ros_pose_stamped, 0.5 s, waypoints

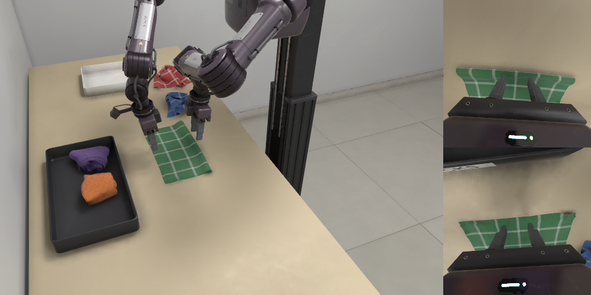R 453 61 56, -12 0 -99, 0 -100 0, 45. L 298 60 57, 12 0 -99, -1 100 0, 46. Base. Camera 620 1109 803, -30 -75 -60, -93 37 0
right_pose: {position: {x: 0.4526, y: 0.0608, z: 0.0560}, orientation: {x: 0.998, y: 0.001, z: -0.062, w: 0.002}}
right_gripper: {position: 0.0448}
left_pose: {position: {x: 0.2981, y: 0.0598, z: 0.0570}, orientation: {x: -0.004, y: 0.998, z: -0.001, w: 0.060}}
left_gripper: {position: 0.0459}
base: {forward: 0.0000, left: 0.0000, turn_left: 0.000}

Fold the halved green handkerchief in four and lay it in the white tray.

right_pose: {position: {x: 0.4486, y: 0.0605, z: 0.0181}, orientation: {x: 0.998, y: 0.001, z: -0.062, w: 0.000}}
right_gripper: {position: 0.0418}
left_pose: {position: {x: 0.3011, y: 0.0602, z: 0.0242}, orientation: {x: -0.004, y: 0.998, z: -0.001, w: 0.060}}
left_gripper: {position: 0.0419}
base: {forward: 0.0000, left: -0.0002, turn_left: 0.000}
